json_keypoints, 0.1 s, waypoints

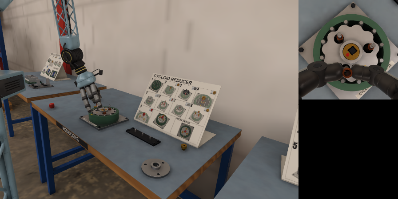R 426 -352 108, -2 -46 -89, -100 3 0, 8, tips 0 -18 157, 30 95 176, 0 13 159, -30 97 176. Camera -582 -553 432, 95 -8 -29, -7 -100 5
{"arm": {"points": [428.6, -296.8, 214.7, 440.3, -352.3, 108.1, 412.5, -351.5, 108.2], "thumb": [0.0, -18.4, 157.3], "index": [30.3, 95.1, 175.9], "middle": [0.0, 12.7, 159.5], "ring": [-30.3, 96.7, 175.8]}}

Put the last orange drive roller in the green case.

{"arm": {"points": [428.7, -296.3, 215.1, 436.6, -351.8, 108.5, 416.6, -351.2, 108.6], "thumb": [0.0, -13.5, 155.3], "index": [30.3, 94.8, 176.1], "middle": [0.0, 3.9, 155.3], "ring": [-30.3, 97.0, 175.7]}}
